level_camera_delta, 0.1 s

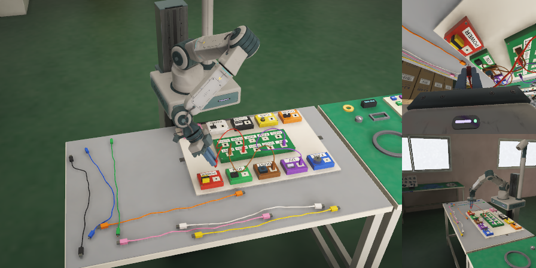R 46 1121 1257, 53 83 -16, 29 0 96, 11. Base. Camera 1241, 0 62 79, 100 0 0

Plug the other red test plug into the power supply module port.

R503536496497500492489 B500500500
